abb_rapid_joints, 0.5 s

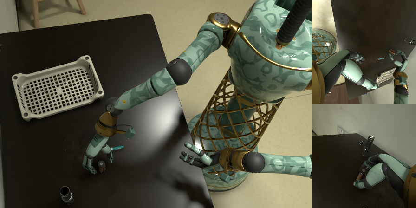R joints 102 1 -41 64 -70 39 126, 564 -291 40, 18 38 -91, 90 -44 0, 41, tips 13 13 104, 18 67 105, 3 66 105. L joints 90 27 82 93 117 34 -36, 425 -86 142, 9 -100 0, 0 0 100, 73, tips 13 4 105, 18 -83 105, 4 -82 105. Torso joints 553. Camera 872 -25 1172, -45 -18 -87, -51 86 9
T_ROB_R: MoveAbsJ [101.8,0.6,-41.5,64.2,-70.4,39.1,126.1], vmax, fine, tool0;
T_ROB_R: g_MoveTo 41.4;
T_ROB_R: Set_thumb [13.0,12.5,104.4];
T_ROB_R: Set_index [17.8,66.7,105.3];
T_ROB_R: Set_middle [3.5,66.3,104.9];
T_ROB_L: MoveAbsJ [89.7,26.9,81.8,92.5,117.2,33.6,-36.1], vmax, fine, tool0;
T_ROB_L: g_MoveTo 73.5;
T_ROB_L: Set_thumb [12.7,3.6,104.5];
T_ROB_L: Set_index [17.7,-82.6,105.3];
T_ROB_L: Set_middle [3.6,-82.2,105.2];
Set_torso [552.8];

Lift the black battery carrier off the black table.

T_ROB_R: g_MoveTo 2.9;
T_ROB_R: Set_thumb [13.1,25.6,103.6];
T_ROB_R: Set_index [17.8,53.3,104.5];
T_ROB_R: Set_middle [3.5,55.5,105.0];
T_ROB_L: g_MoveTo 73.7;
T_ROB_L: Set_thumb [12.8,3.9,104.5];
T_ROB_L: Set_index [17.7,-82.8,105.3];
T_ROB_L: Set_middle [3.5,-81.6,105.2];
